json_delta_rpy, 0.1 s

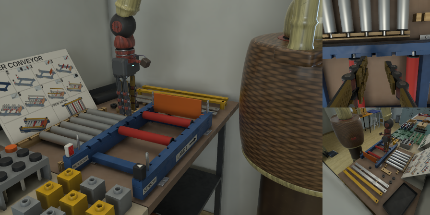R 511 278 117, 0 -1 -100, 39 -92 1, 35. Base. Camera -318 766 487, 74 -56 -36, -61 -79 -2

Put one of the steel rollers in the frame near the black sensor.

{"arm": {"position": {"x": 8.3, "y": 21.5, "z": 0.3}}}
